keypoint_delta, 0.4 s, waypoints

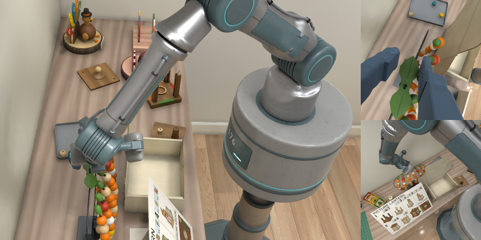R -124 900 746, -12 85 51, 98 1 22, 37. Base. Camera 1218, 7 70 71, 99 -10 0

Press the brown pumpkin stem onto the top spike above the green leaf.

R532448520494498500494501501 B500500500
